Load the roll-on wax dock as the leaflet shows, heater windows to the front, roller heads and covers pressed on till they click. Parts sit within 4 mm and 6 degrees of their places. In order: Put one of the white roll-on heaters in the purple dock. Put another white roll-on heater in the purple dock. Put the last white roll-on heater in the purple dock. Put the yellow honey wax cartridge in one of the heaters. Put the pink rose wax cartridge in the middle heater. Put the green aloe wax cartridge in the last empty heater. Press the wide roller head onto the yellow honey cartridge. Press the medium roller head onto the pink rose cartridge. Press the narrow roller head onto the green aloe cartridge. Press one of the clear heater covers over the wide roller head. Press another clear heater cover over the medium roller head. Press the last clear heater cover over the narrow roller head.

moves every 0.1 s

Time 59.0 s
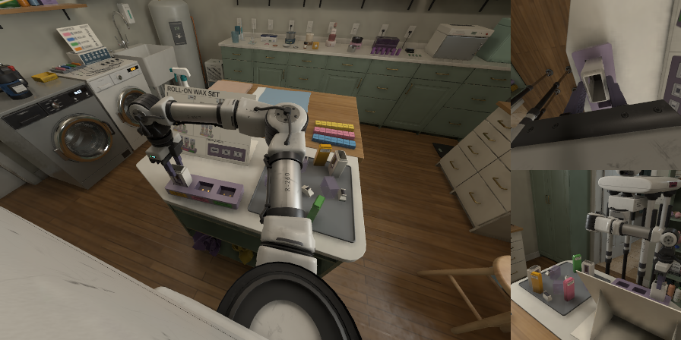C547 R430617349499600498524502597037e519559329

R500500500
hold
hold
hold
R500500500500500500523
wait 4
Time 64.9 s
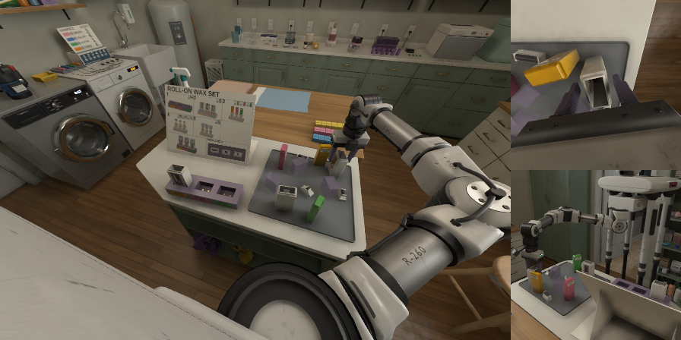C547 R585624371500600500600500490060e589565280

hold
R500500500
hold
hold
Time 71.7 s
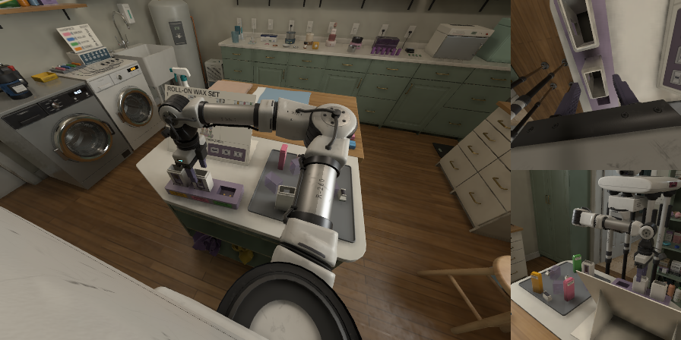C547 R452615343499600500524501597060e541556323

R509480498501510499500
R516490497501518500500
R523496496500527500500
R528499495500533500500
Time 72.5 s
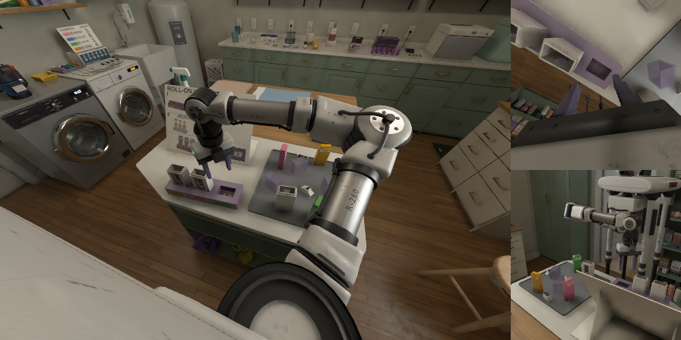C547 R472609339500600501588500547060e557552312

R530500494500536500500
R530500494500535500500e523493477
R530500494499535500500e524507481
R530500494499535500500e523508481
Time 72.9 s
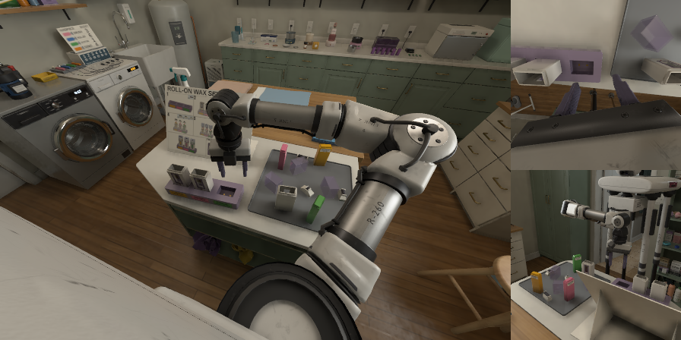C547 R485609337500600500600500497060e568551303

R530500494500536500500e521500477
R530500493500536499500
R530500494500535499500e519493473
R530500494500535500500e520507477
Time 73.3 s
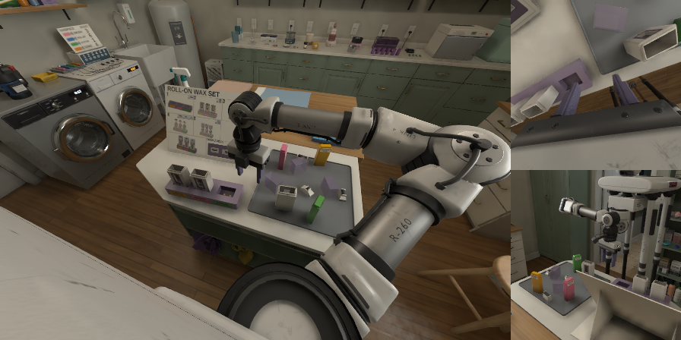C547 R498609334500600501585500448060e577550293

R530500494500535500500e520509476
R530500494500536500500e517501473
R530500494500536499500e514493470
R530500494500535500500
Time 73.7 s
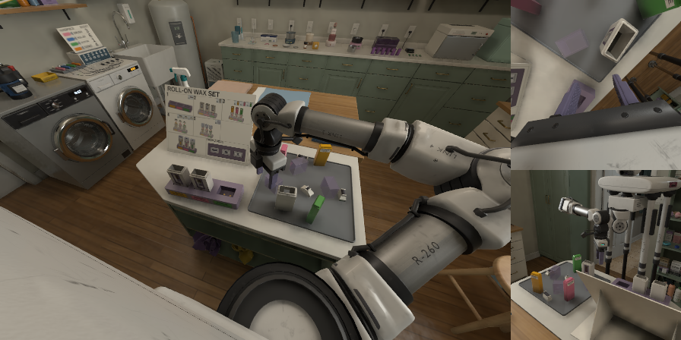C547 R509609332500600501553501415060e584551281

R530500493500535500500
R530500493500535500500e512501472
R529500494500535500500e513512477
R526500495500530500500e510508479
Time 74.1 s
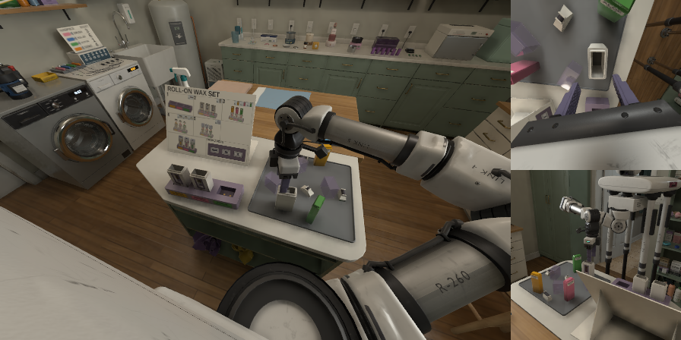C547 R523609329500600501498501400060e589551269

R520501496499523500500
R512502497500515499500
R506506499500507499500
R502506500
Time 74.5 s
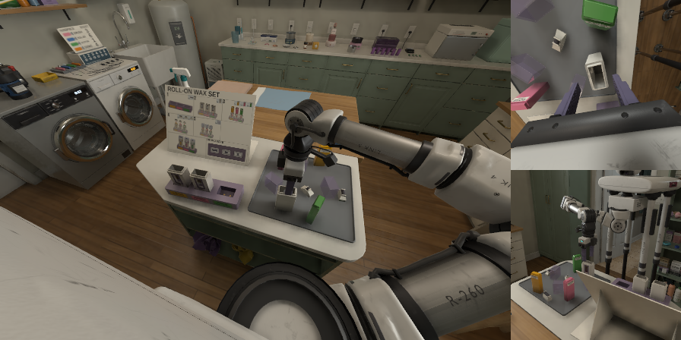C547 R527611328500600500480500402060e591551264

hold
hold
R500500500
hold
R500504500
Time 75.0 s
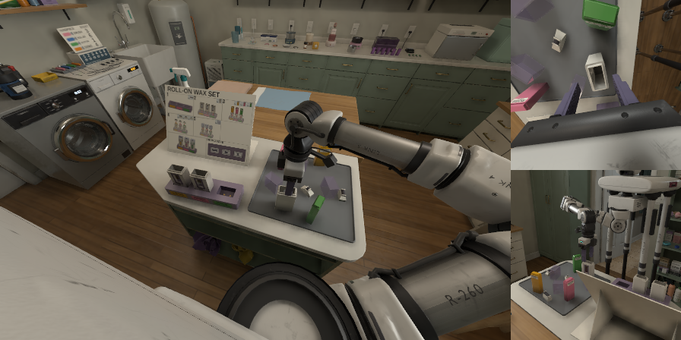C547 R527611328501600500480500402060e591551264

R499511499
R499520498500499501500
R499527498
R500526499
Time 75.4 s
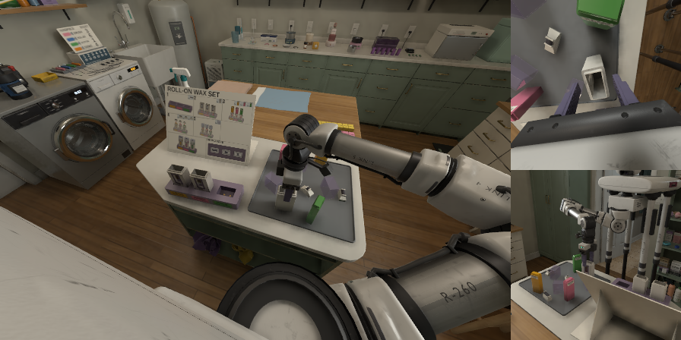C547 R527619328500600500481500402060e592555264

R499519500
R499511500
hold
hold
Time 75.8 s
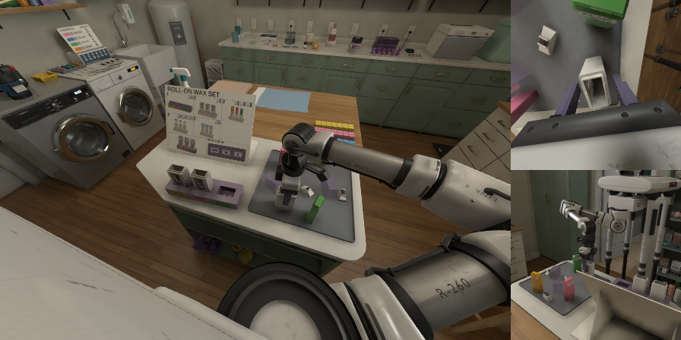C547 R527624328500600500481500402060e592557265

hold
R500500500499500500466
hold
hold
hold
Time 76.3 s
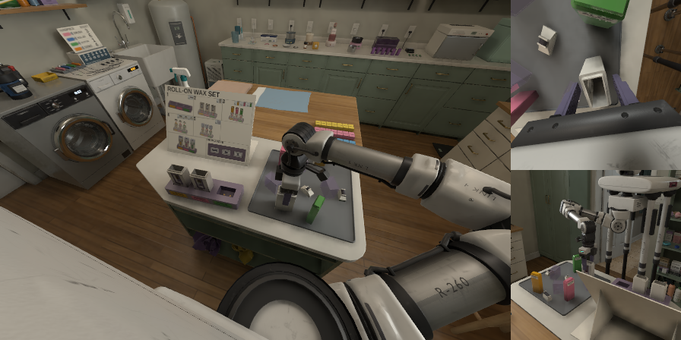C547 R527624328500600499481499402056e592557265

hold
hold
hold
hold
R500499500500498500500
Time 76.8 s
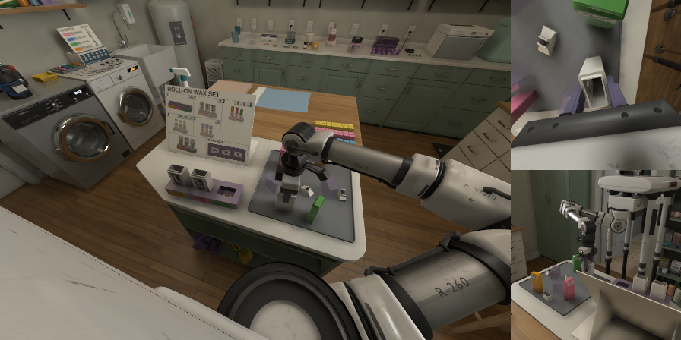C547 R527624328500600499481499402038e592557265

R498499499500496500500
R493497498500490500500
R487494497500481500500e498504509
R482491497500473500500
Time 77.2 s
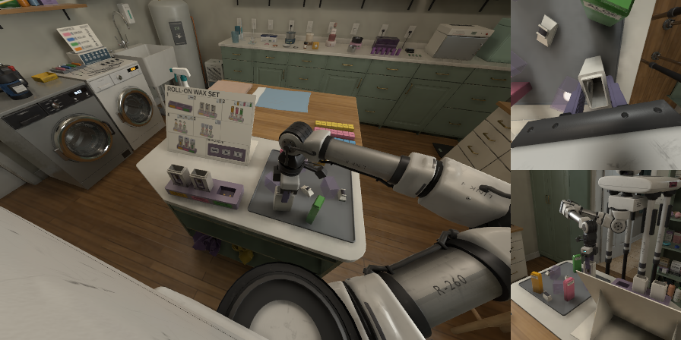C547 R524623327500600500496500400038e592557267

R479489497500468500500
R477488497500465500500
R477489497500465501500
R477489498500465501500
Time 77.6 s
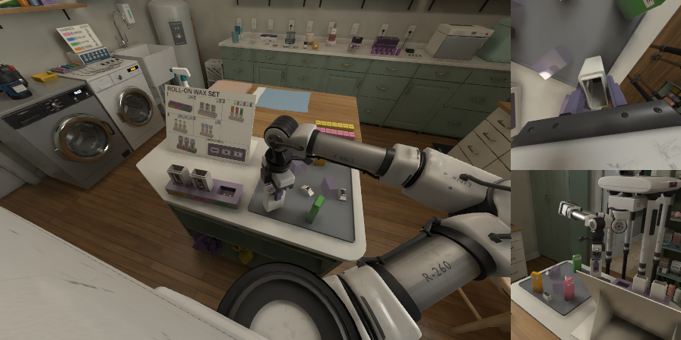C547 R516619326500600500538500408038e590558274

R478489499500465500500
R478489500500465500500e491506523
R478490501500465501500
R478490502500465501500
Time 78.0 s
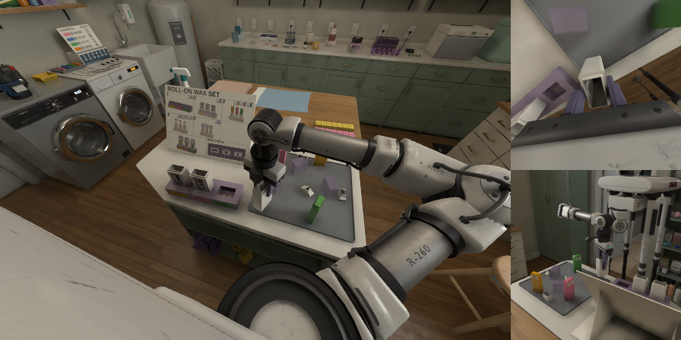C547 R507614325500600500579500439038e586560283

R478490503500465500500
R478490503500465500500
R479493504500465500500
R479496505500465501500
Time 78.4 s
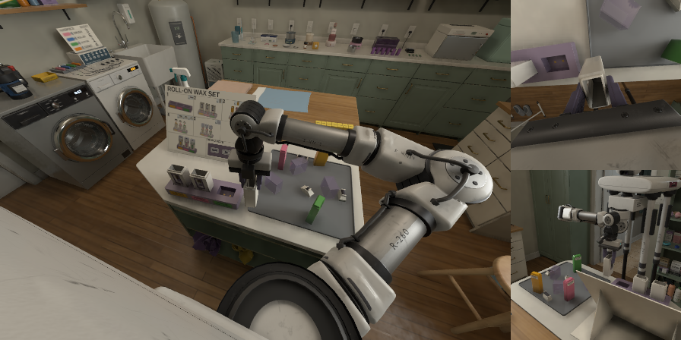C547 R497610327500600500600500492038e580561293

R479498506500465501500
R479499506500465500500e483512524
R479500507500465500500e481512524
R479500508500465500500
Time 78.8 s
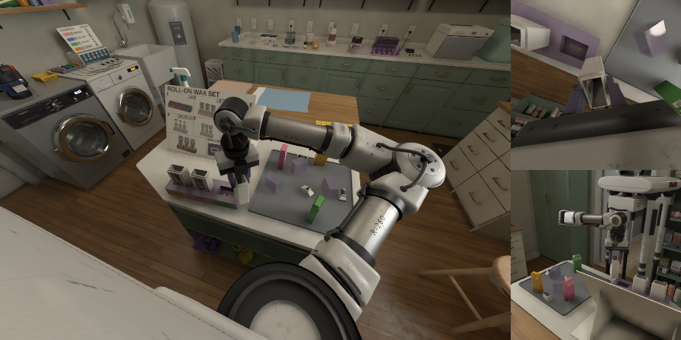C547 R488610329500600500591500542038e573566303

R480500509500465500500e483496516
R480500510500465500500e482489514
R480500511500465501500e483495514
R481501511500466501500
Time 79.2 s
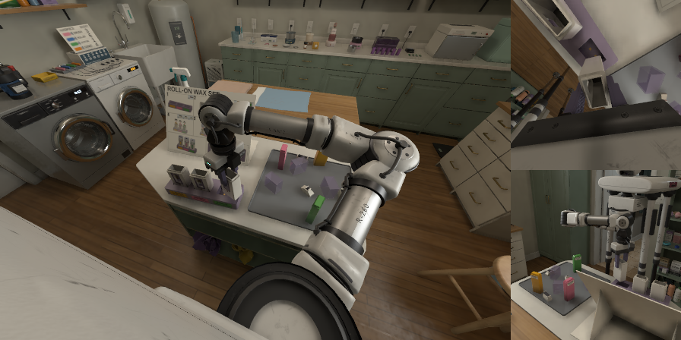C547 R479610333500600500558500582038e566564310

R483502510500470500500
R487503508500477500500
R492503505500486500500
R497503502500494500500
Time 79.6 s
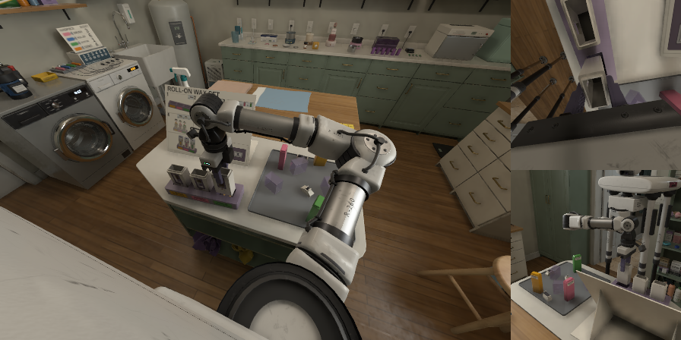C547 R474611337500600500527500596038e560566315

hold
hold
hold
R501501501501499501500
R501503502
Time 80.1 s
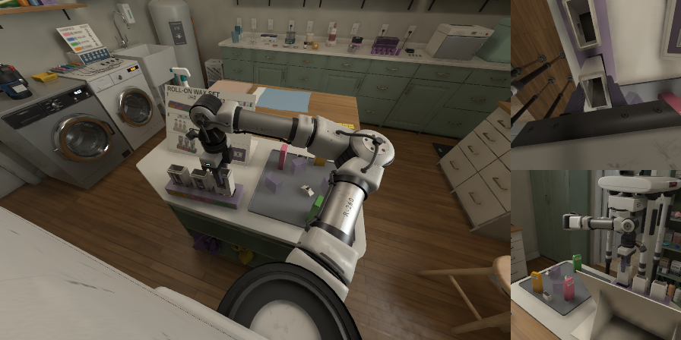C547 R474612337500600500525500597038e561567315

R501504502500499501500
R501504502500499500500
R501506501
R500508500
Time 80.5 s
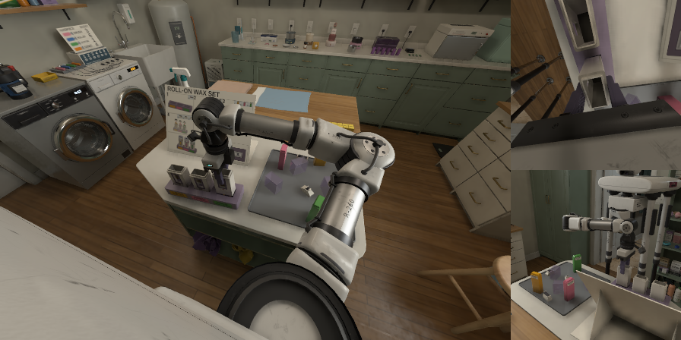C547 R474614338499600501524500597038e561568314

R500511500
R500513500
R500512500
R500509500
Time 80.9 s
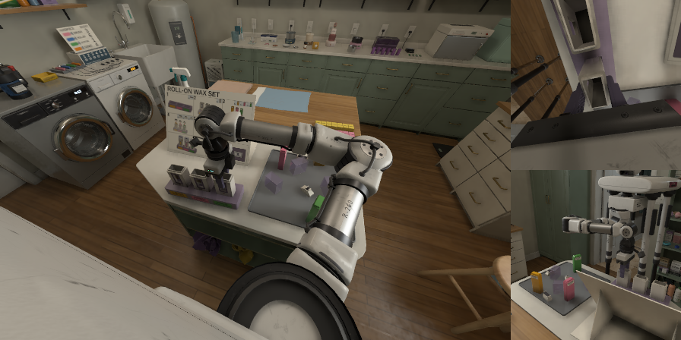C547 R474619338499600501524500597038e561571315

R500506500
hold
R500501500
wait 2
R500501500500500500512
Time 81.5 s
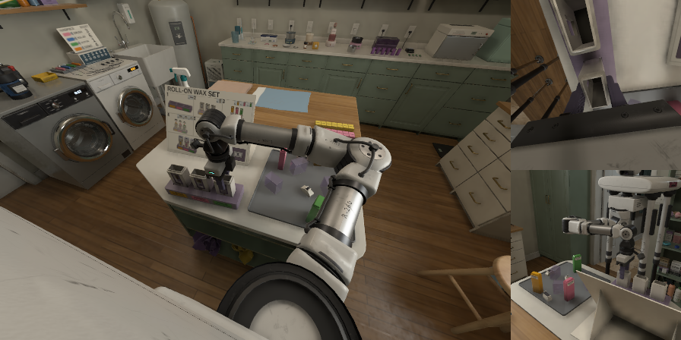C547 R474621338499600501524500597038e561571315

hold
hold
hold
hold
hold
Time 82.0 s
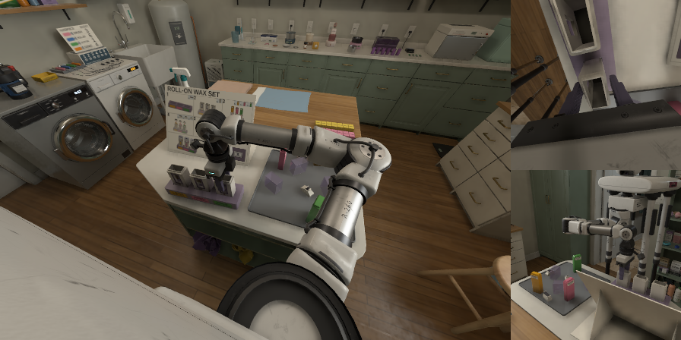C547 R474621338499600501524500597050e562572315

R500497500
R500492500
R500483500
R501471500
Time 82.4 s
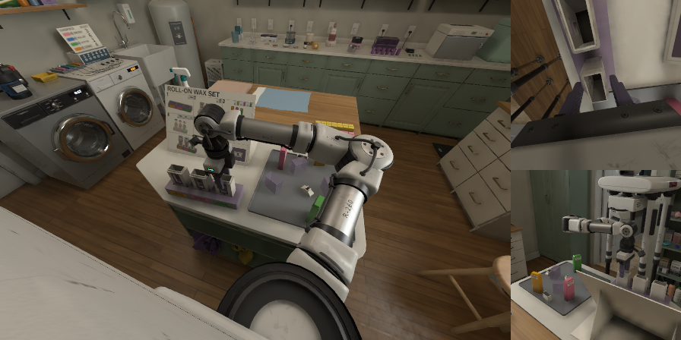C547 R474616338499600501524499597050e561570314

R507468503
R518475508500499500500e510481488
R533486515e519483480
R547495520499498499500e526495476
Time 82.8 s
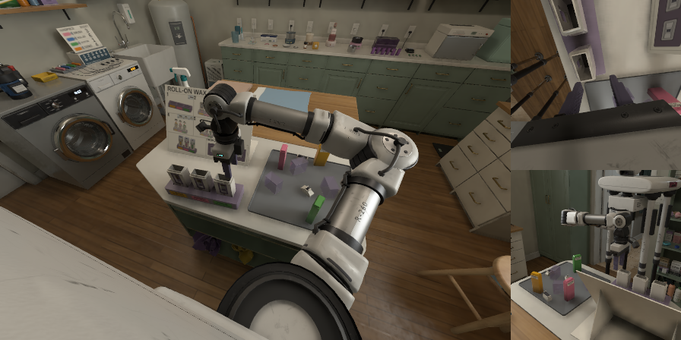C547 R484607342499600501523499597050e566562310

R556499524499497499500e529505474
R559500526500497500500e527505473
R560500527500497500500e524494471
R560500526500497500500e519492474
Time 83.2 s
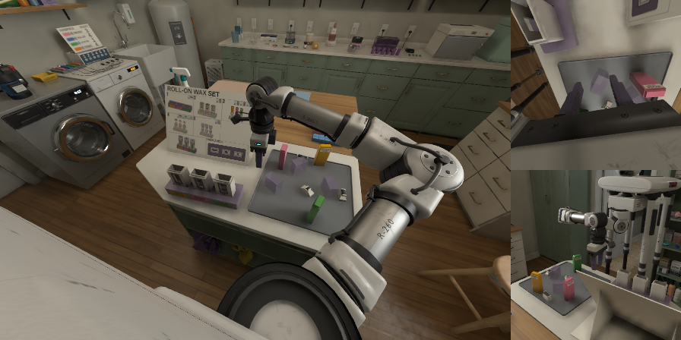C547 R505607352499600500518500598050e577563298

R560500526500497500500
R560501526500497500500
R560500527501497499500
R560500527501497499500
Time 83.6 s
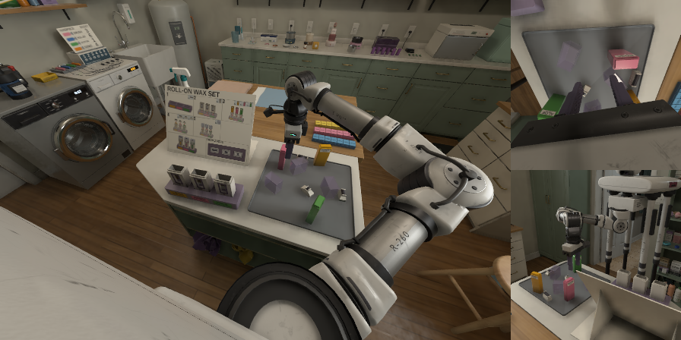C547 R533607365499600500513500599050e583564290

R560500526500497499500
R560500526500497499500
R559499526501497499500
R558499526501497499500
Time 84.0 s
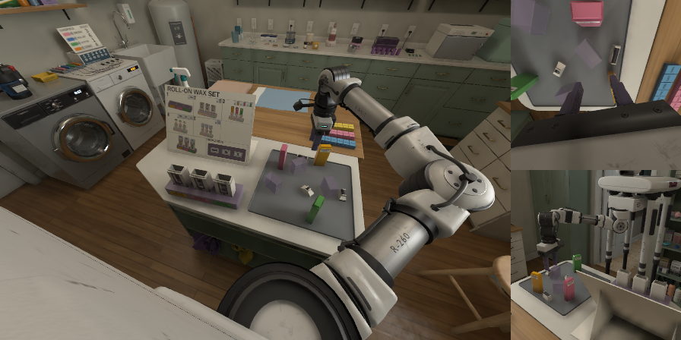C547 R556607375499600500510500600050e583565290

R551501523500497499500
R540505519
R525508512501499500500
R511510506
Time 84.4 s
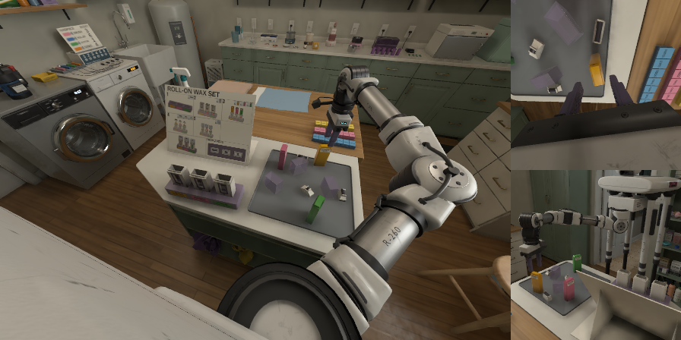C547 R574610382499600500506500600050e581566293

R502508502
R499504501500500499500
hold
hold
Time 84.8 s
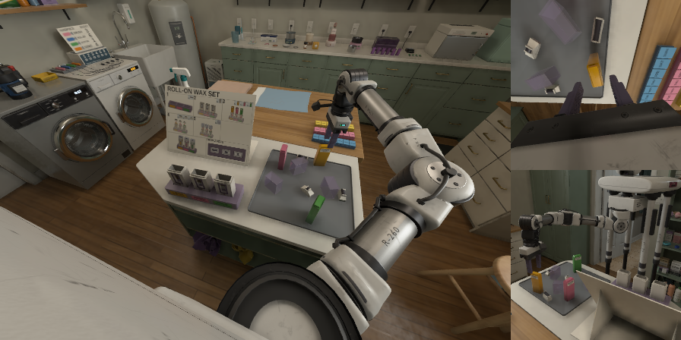C547 R574611383500600500506500600050e581567294

hold
R498502500
R497505501
R496511501
R496515501500499500500
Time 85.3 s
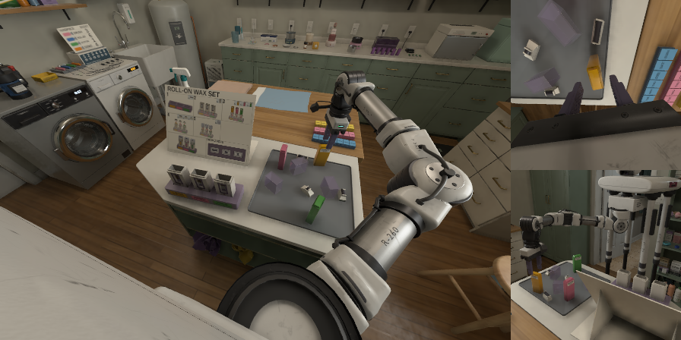C547 R573613383500600500507500600050e581568294

R498517500
R500516500
R500512500
R500508500
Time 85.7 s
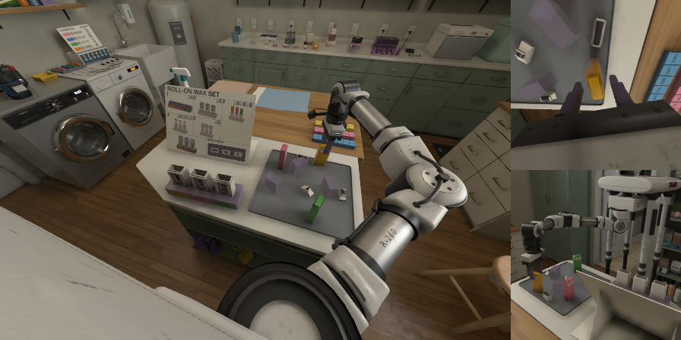C547 R572620383500600500506500600050e582571294

hold
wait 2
R500500500500500500462
hold
hold
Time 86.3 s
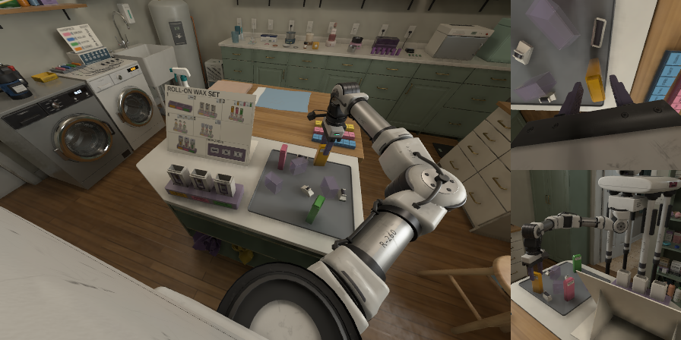C547 R572621383500600500506500600050e582572293

hold
hold
hold
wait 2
R500498500
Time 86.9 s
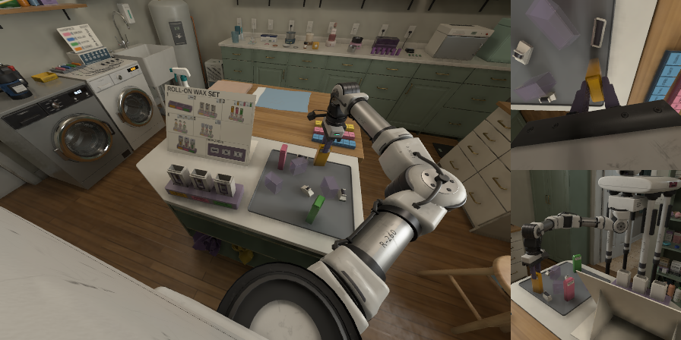C547 R572621383500600500506500600023e582572293

R500494500
R497483500
R493469499
R482456496500501500500
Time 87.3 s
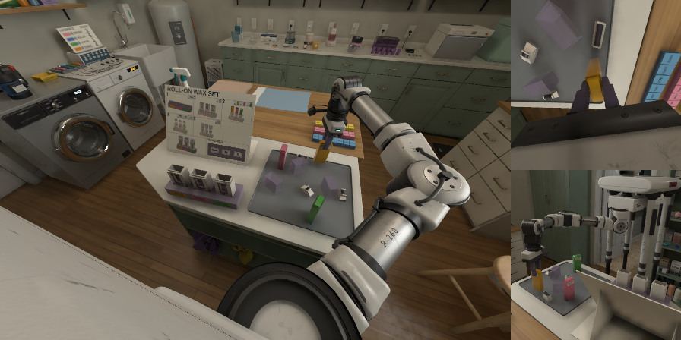C547 R571614383500600500506500600023e581568294

R467449492500502500500
R452447489500502500500
R443451487500502500500e488463500
R438462485500502500500e487466501
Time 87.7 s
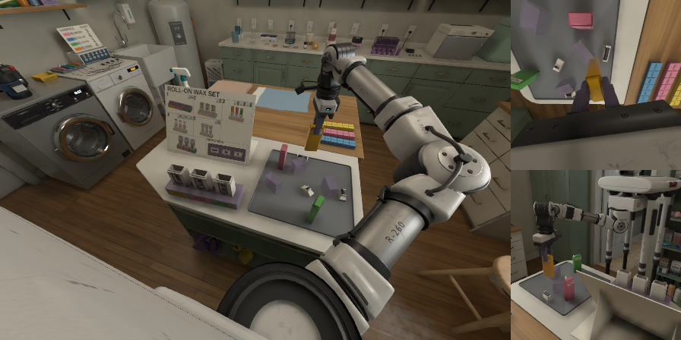C547 R553593379500600501508499600023e578555294

R437476485500503500500
R437488485
R437496486499503501500
R437500485
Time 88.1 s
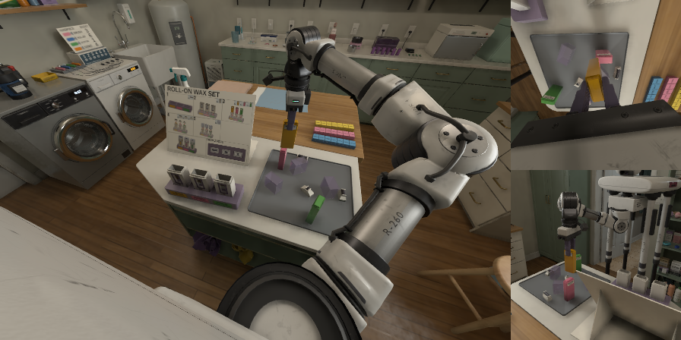C547 R527586372501600500512500599023e573548297

R437501485500502501500e484498517
R437500485500502500500e481499519
R437500486500503500500
R438500486500503500500
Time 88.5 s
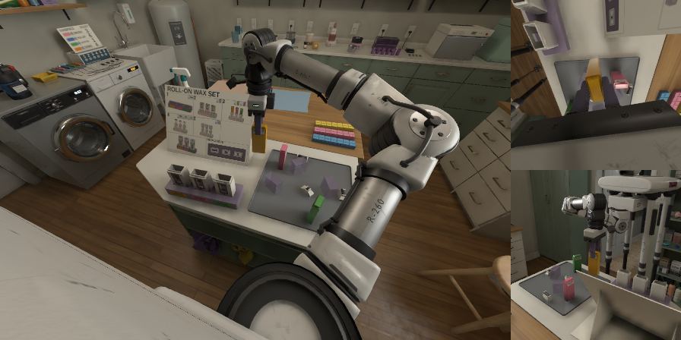C547 R500586365501600500516500599023e564547304

R438500485500502501500
R438500485500502501500
R438500485500503500500
R438499485
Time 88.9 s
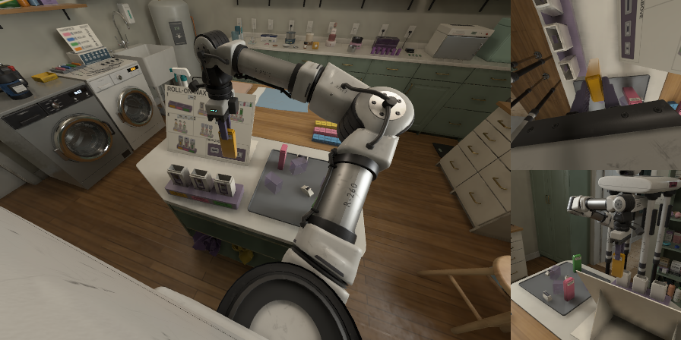C547 R474587359501600500519500598023e550543313

R437499486501502501500
R437499486501502501500e456501519
R438499485500503500500e453503518
R441500486500503500500e453500513
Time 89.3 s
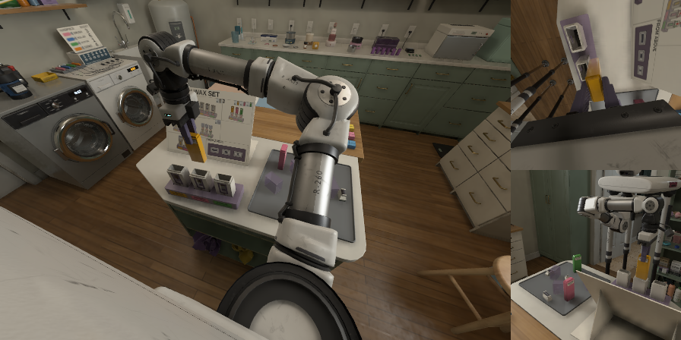C547 R448586352501600500523500597023e531543321

R446500487
R459500490501501501500
R476500494
R490502498
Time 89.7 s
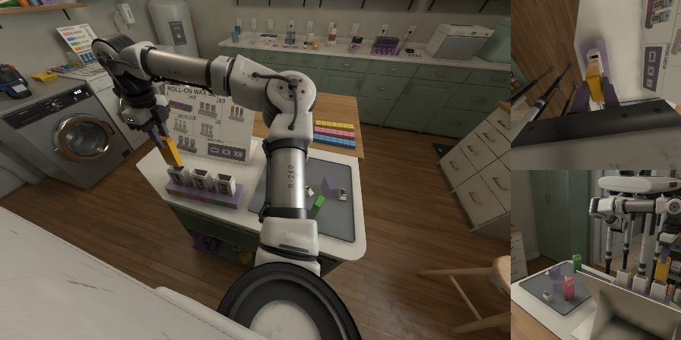C547 R430586348500600501525499597023e517542323

R497505499
R500506500
hold
hold
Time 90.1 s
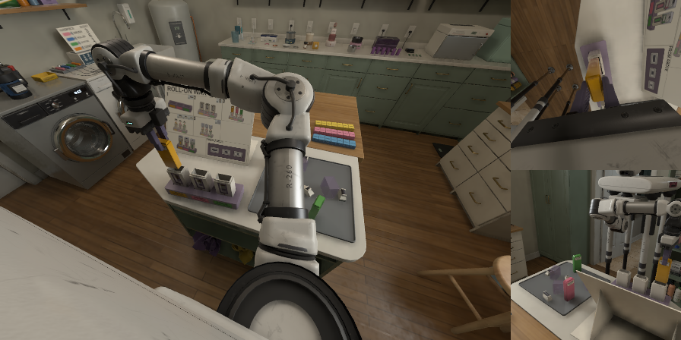C547 R430588348500600501525499597023e516542324

hold
R502503501499499499500
R503506502498499499500
R502508502
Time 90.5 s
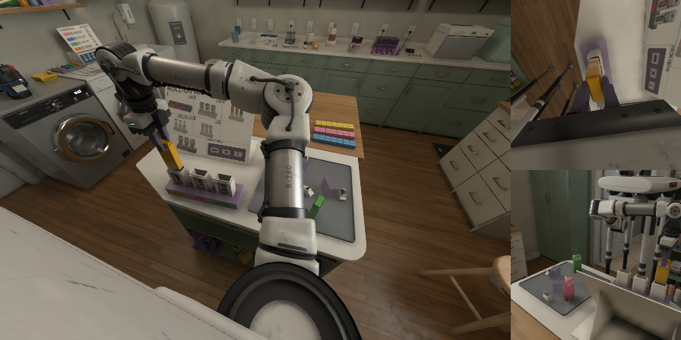C547 R430590348501600499524501597023e516543324

R501508501
R500511500
R500515500
R500521500
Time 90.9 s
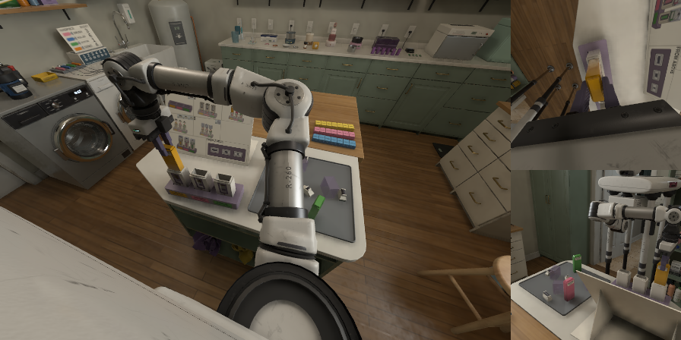C547 R430596348501600499524501597023e517545325

R500527500
R500530500
R500530500500499500500
R500524500
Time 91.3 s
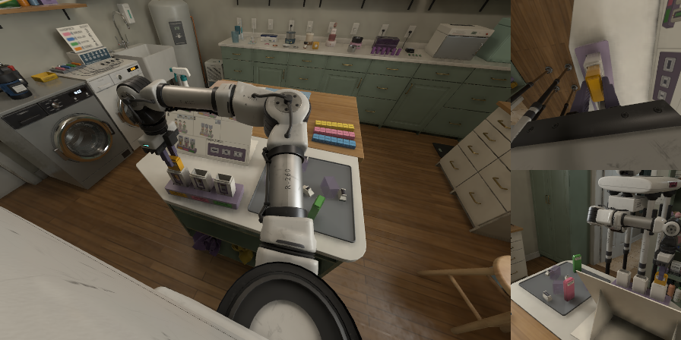C547 R430608348501600499523501597023e518551327

R500517499
R500510500
R500506500
hold
